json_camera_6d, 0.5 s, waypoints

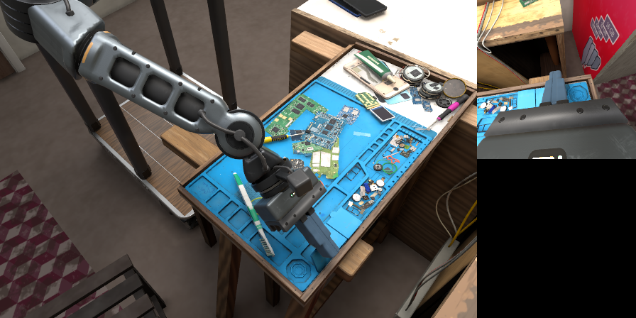R 137 138 545, 61 79 10, -71 59 -39, 0. Camera 585, -9 -61 -79
{"arm": {"position": [0.137, 0.138, 0.545], "rotation": [0.367, -0.164, -0.916, -0.706, 0.591, -0.389], "gripper": 0.000}}

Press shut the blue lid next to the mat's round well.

{"arm": {"position": [0.118, 0.142, 0.587], "rotation": [0.367, -0.163, -0.916, -0.706, 0.592, -0.388], "gripper": 0.000}}
